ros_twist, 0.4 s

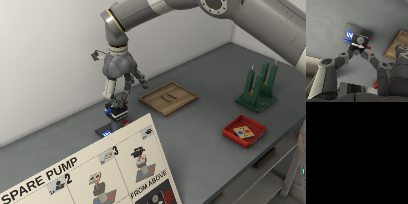R 706 -206 156, 0 0 -100, -26 -97 0, 21, tips 0 -24 176, 30 112 166, 0 21 177, -30 112 166. Base. Camera 346 670 803, 22 -79 -57, -96 -29 3

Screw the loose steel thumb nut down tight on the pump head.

twist: {linear: {x: 0.002, y: 0.002, z: 0.001}, angular: {x: -0.01, y: 0.00, z: 2.09}}
gripper: {position: 0.023}
thumb: {thumb_x: 0.000, thumb_y: 0.000, thumb_z: 0.000}
index: {index_x: 0.000, index_y: 0.011, index_z: -0.010}
middle: {middle_x: 0.000, middle_y: 0.000, middle_z: 0.000}
ring: {ring_x: 0.000, ring_y: 0.013, ring_z: -0.012}
cmd_vel: {linear: {x: 0.000, y: 0.000}, angular: {z: 0.000}}
